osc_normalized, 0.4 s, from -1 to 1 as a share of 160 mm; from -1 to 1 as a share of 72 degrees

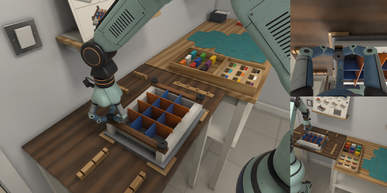R 495 103 80, 0 -1 -100, -52 -85 0, 22, tips 0 -20 131, 18 8 131, -12 13 131. Base. Camera 115 436 554, 46 -65 -61, -82 -57 -2

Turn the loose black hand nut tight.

[0.000, 0.000, 0.000, 0.000, 0.000, -0.006, 0.91, 0.000, -0.004, 0.007, 0.013, 0.004, 0.020, -0.007, 0.003, 0.014, 0.000, 0.000, 0.000]
